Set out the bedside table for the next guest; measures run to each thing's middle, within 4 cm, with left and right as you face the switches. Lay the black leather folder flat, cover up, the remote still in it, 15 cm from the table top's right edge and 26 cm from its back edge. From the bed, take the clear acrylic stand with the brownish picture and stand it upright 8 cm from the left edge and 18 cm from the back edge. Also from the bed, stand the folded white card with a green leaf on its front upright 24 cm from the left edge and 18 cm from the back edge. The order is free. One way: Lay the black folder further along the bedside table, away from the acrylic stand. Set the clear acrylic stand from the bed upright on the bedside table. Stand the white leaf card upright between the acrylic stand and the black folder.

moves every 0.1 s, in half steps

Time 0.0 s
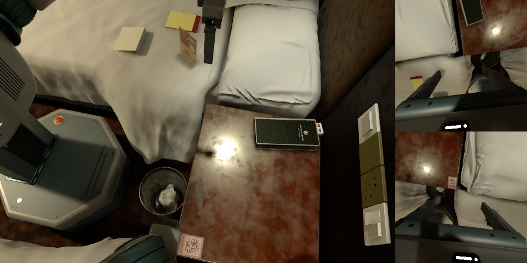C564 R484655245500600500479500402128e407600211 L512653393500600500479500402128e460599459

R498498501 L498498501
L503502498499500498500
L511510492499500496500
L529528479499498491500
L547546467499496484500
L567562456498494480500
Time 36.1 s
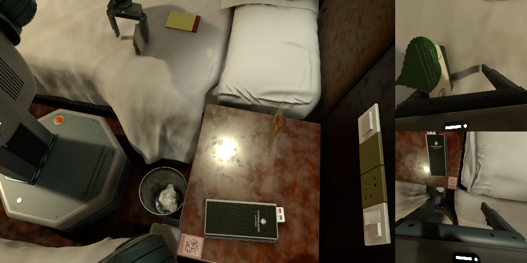C564 R484655245500600500479500402128e408600211 L429733477500600500402500522128e353655513

hold
hold
hold
L502490503497498500500e496508498
L506482508493498500500
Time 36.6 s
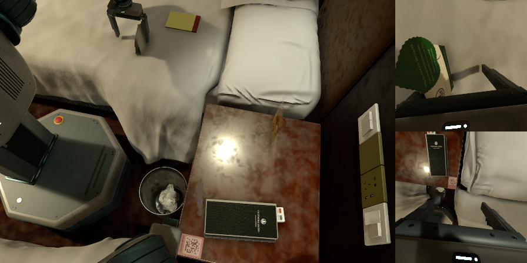C564 R484655245500600500479500402128e408600211 L429733477500600499402500522128e353656513

L512480506483496504500
L517482500475498506500
L523484491467498509500e518506502
L524484486461500508490e527508500
L527484483458500510500e531508503
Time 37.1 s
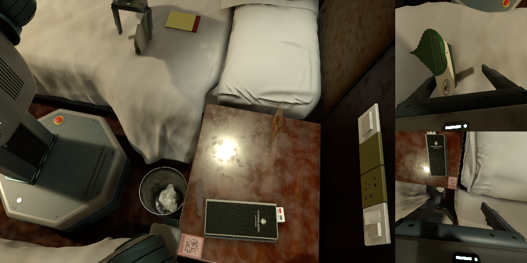C564 R484655245500600500479500402128e408600211 L434729477495598480402500520119e355657513

L527484483457500508488
L529482482457500508500
L527482483457500508490
L526480484457500508500e546502502
L525476487455500509478e547504501
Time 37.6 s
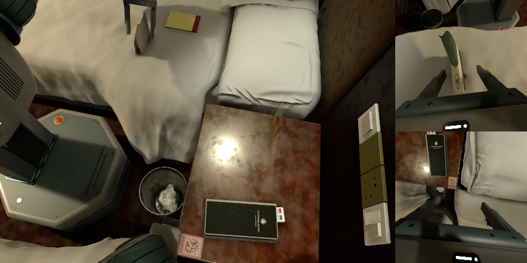C564 R484655245500600500479500402128e408600211 L440726473489585449402500521097e363657514

L519470492455500509500
L510466498458500510468
L503464500461498508500
L500464503464500508483
L500472503472500505500
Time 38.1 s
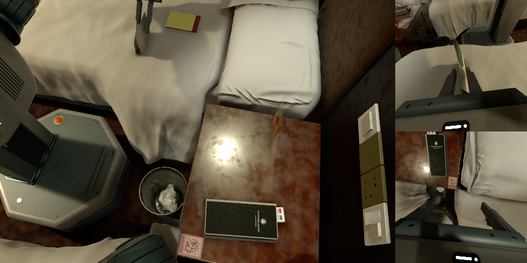C564 R484655245500600500479500402128e408600211 L442720473485567427402500520030e370658514

L500480503481500504500
L500488500
hold
hold
L497498500500500500489
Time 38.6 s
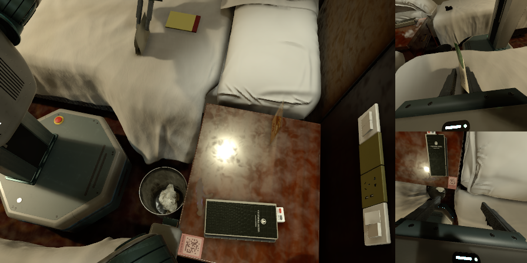C564 R484655245500600500479500402128e408600211 L443717473483557420402500520028e372657514

hold
hold
hold
hold
hold
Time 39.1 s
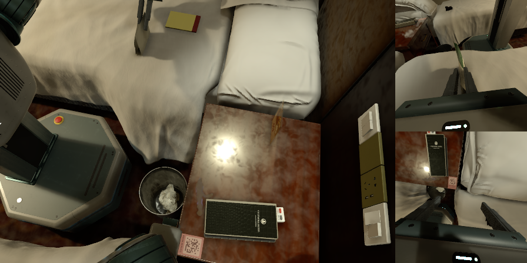C564 R484655245500600500479500402128e408600211 L443717473483557420402500520017e372657514

L499498498500500500497
L499498498500500500496
hold
L500496500500500500497
hold
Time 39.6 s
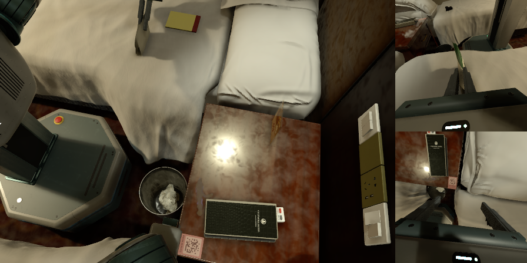C564 R484655245500600500479500402128e408600211 L443717473483557420402500520013e372657514

hold
L497498500
hold
hold
hold
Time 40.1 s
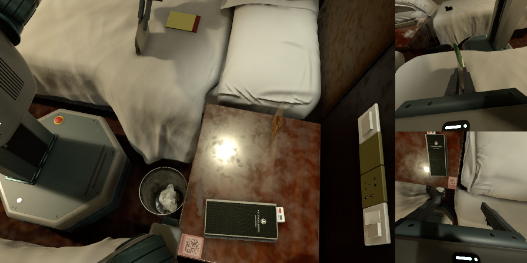C564 R484655245500600500479500402128e408600211 L443717473483557420402500520012e372657514

L499486496502498499500
L503470493502496499500
L509444484499492498500e488486504
L518424473499490498500e489478505
L533418450500488500500e501480504
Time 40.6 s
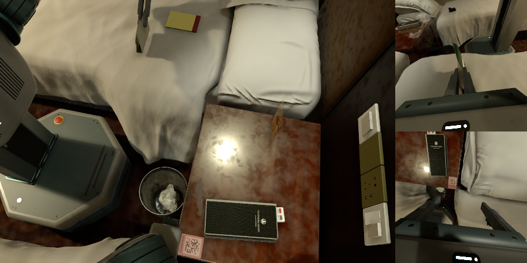C564 R484655245500600500479500402128e408600211 L444709471487557419401501516012e370656514

L548424430500484500500e512482504
L563446409498484501500e531482503
L571468399497484500500e544472503
L575486394499484498500e559450505
L576492393499484498500e571430504
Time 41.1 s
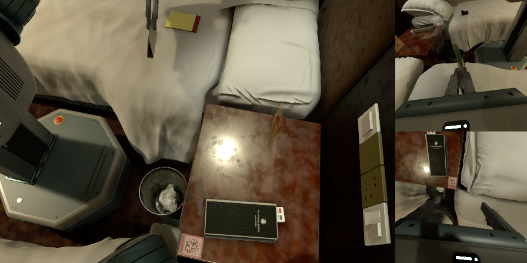C564 R484655245500600500479500402128e408600211 L458699453496558418400500505012e377650515

L577494390500484500500e585422499
L578496389500484500500e590432493
L578496389500484500500
L577498390499484498500
L577496390499484498500
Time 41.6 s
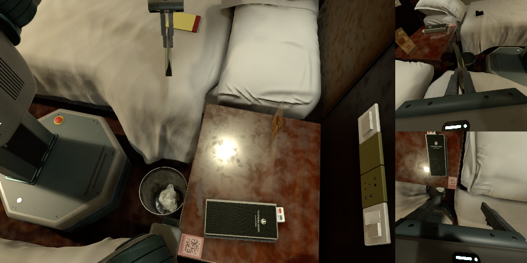C564 R484655245500600500479500402128e408600211 L476698429505558418400500494012e396636514

L578496392499484498500
Re504502502 L578496392499484498500e597482464
L578496392502484499500
L577496390500484500500
L577494390499484498500
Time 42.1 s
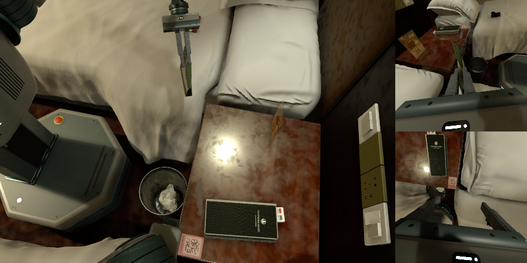C564 R484655245500600500479500402128e408600211 L493698406514558419401500483012e417632506

L578496392500484497500
L578496392500484497500
L578494392500484497500
L579496393499484498500
L579494393500484500500
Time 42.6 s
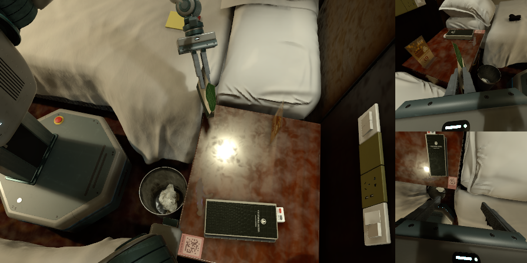C564 R484655245500600500479500402128e408600211 L511697382523557421404500472012e439628492

L579496393500484500500
L579494393502484499500
L577496394500484497500
L577494394500484497500
L576494393500484497500
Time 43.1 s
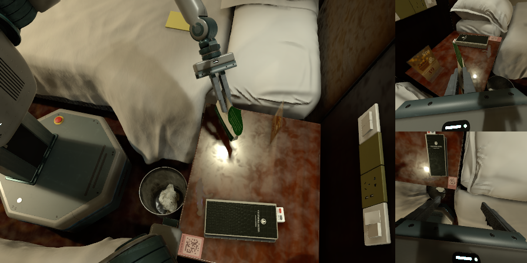C564 R484655245500600500479500402128e407600211 L526696361531557424407500462012e458622471

L576494393502484499500
L579494393502484499500
L579494393500482500500
L577496397499484498500
L570500405500486497500
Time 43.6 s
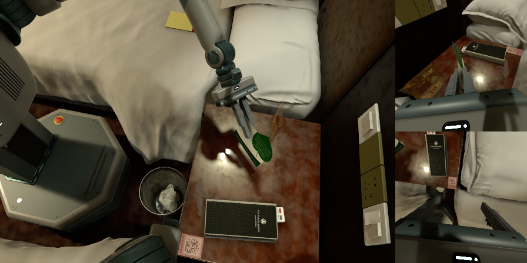C564 R484655245500600500479500402128e407600211 L546696336540557428413500451012e471616442

L562510418500488497500
L547518438502490499500
L532528458500492500500
L522534475
L515540482
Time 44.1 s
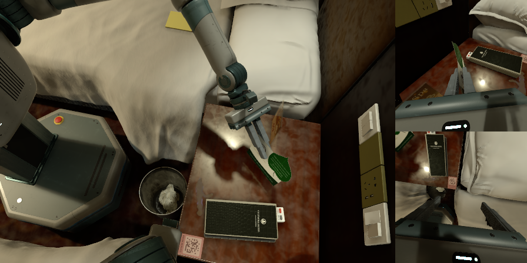C564 R484655245500600500479500402128e407600211 L556700322544557431416500446012e476620425

L511536488
L506532491
L502520496
hold
hold
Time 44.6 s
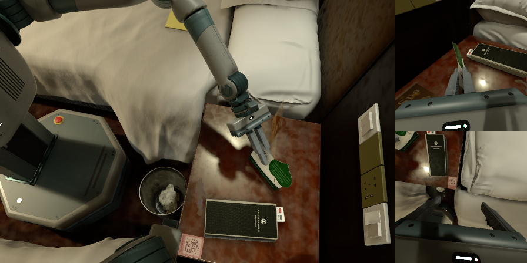C564 R484655245500600500479500402128e407600211 L558707320545557431416500445012e477627422

L498498501
hold
hold
L498500501
L498504501
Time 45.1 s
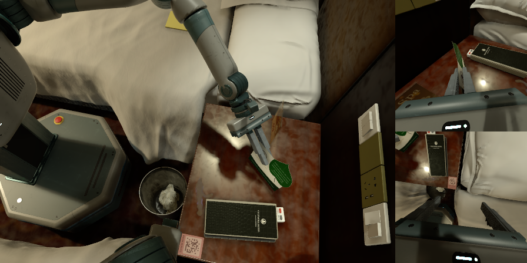C564 R484655245500600500479500402128e407600211 L558707320545557431416500445012e477627422

L497506502
L497508502
hold
L498500501500500500540
L498498501500500500540
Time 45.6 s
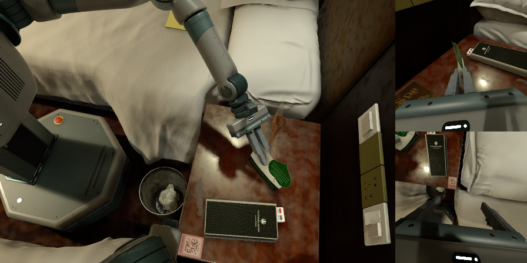C564 R484655245500600500479500402128e407600211 L558709320545557431416500445020e477629422

L497498500500500500535
hold
L496496501
L495488506
L492478510
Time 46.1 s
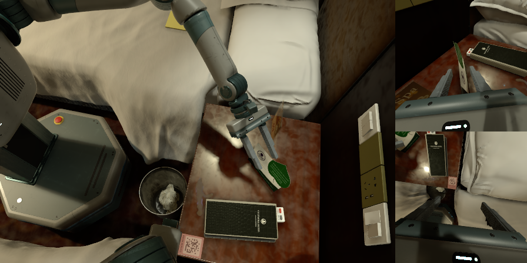C564 R484655245500600500479500402128e407600211 L557708320545557431416500445055e477628422

L487456519
L482436527
L475414534
L469402539
L461398542502500499500
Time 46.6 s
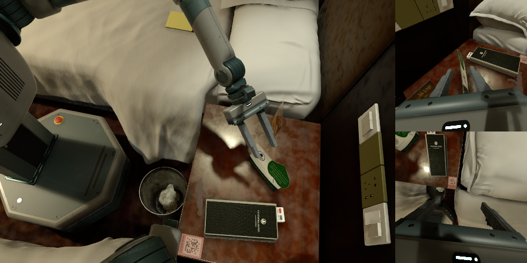C564 R484655245500600500479500402128e407600211 L554694326545557431417500445055e474613429

L453400538
L446412528
L444426522
L453448513
L467466509
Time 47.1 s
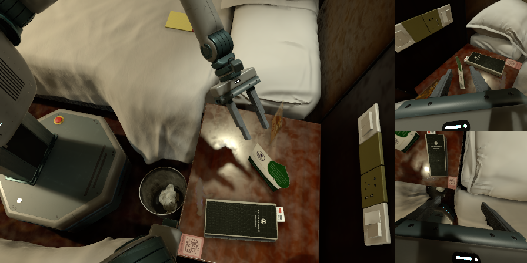C564 R484655245500600500479500402128e407600211 L543677332546557432417501445055e466591433

L481482504
hold
hold
hold
hold
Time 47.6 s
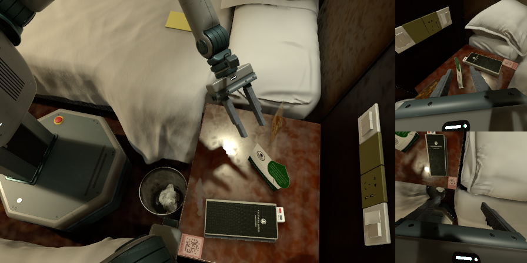C564 R484655245500600500479500402128e407600211 L541675333545557432416501445055e465588433

hold
hold
hold
hold
hold
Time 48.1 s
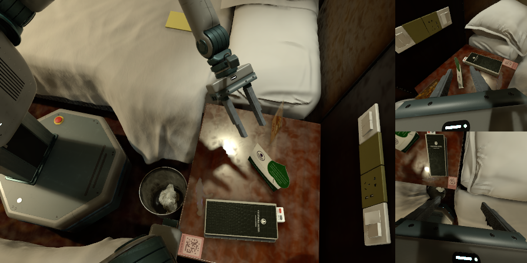C564 R484655245500600500479500402128e407600211 L541675333545558432416501445055e465588433

hold
hold
hold
hold
hold
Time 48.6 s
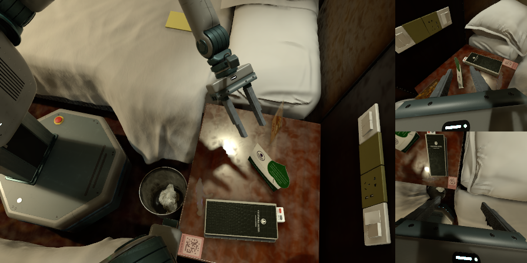C564 R484655245500600500479500402128e407600211 L541675333545558432416501445055e465588433

hold
hold
hold
hold
hold
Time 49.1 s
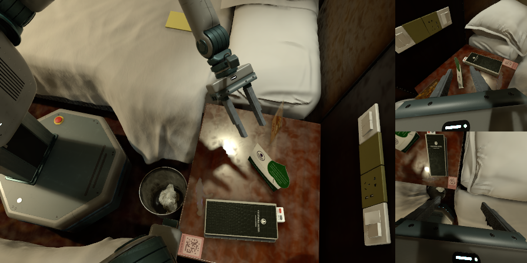C564 R484655245500600500479500402128e407600211 L541675333545558432416501445055e465588433

done
